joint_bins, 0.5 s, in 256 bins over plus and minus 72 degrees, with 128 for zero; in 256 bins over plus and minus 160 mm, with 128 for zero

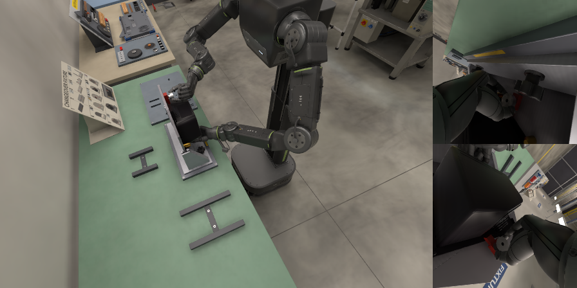R joints 48 29 -75 125 -13 -55 -36, 503 39 1177, 100 0 0, 0 96 -27, 13, tips 12 21 104, 12 57 105, 5 36 59, -8 34 53, -18 33 48. L joints 17 43 -65 101 -61 -23 -16, 502 110 960, 100 0 8, -4 85 52, 13, tips 13 -21 104, 13 -57 105, 6 -36 59, -8 -33 53, -18 -33 48. Torso joints 892. Base. Camera 522 691 1701, -13 -56 -82, -92 38 -11

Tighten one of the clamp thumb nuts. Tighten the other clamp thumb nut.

66 100 177 111 34 188 218 0 128 129 128 128 128 128 128 128 126 128 128 126 128 128 125 157 118 95 135 183 64 38 0 127 132 129 128 126 129 128 128 124 128 128 126 128 128 126 129 128 128 128
